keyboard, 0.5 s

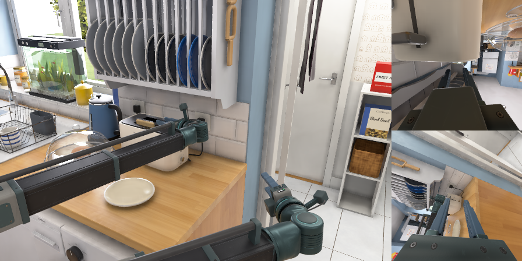R 198 465 731, -11 13 99, 29 95 -9, 34. L -138 462 1206, -64 12 76, -76 7 -64, 30. Camera 1592, 0 39 92, 100 0 0

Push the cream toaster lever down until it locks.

L> d73 f26 s23 k7 e13 x22
